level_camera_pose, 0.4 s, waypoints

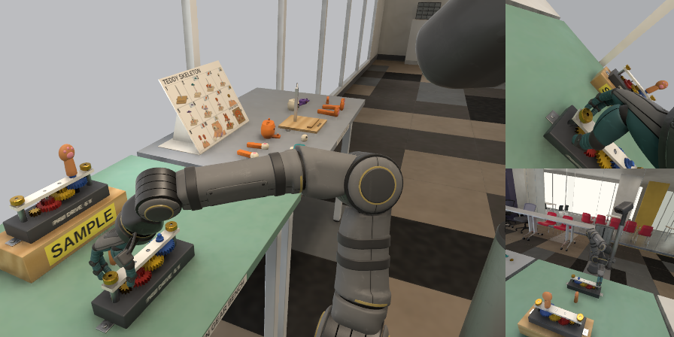R -240 455 491, 0 100 0, -91 -1 42, 46, tips 12 11 104, 21 69 105, 5 69 106. Base. Camera 548, 0 44 90, 100 0 0
R440614373500600500409499542046t500500500i500500500m500500500 B500500500

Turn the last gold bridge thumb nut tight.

R446614374500600499409501542044i498496500m500499500
